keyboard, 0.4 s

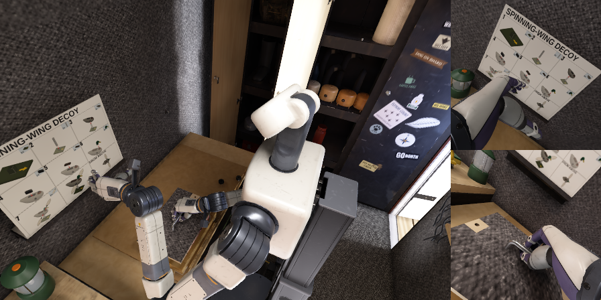R -142 945 635, -34 94 2, -92 -34 22, 0, tips 16 45 122, 21 53 125, 5 48 122, -12 48 122, -27 51 109. L -330 620 588, -25 36 90, 97 3 26, 96, tips 15 12 123, 21 -106 124, 4 -106 125, -13 -107 122, -28 -104 102. Base. Camera 1841, 4 65 76, 100 -7 0

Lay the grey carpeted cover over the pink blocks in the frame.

R> d4 f2 s2 little 1 -1 0
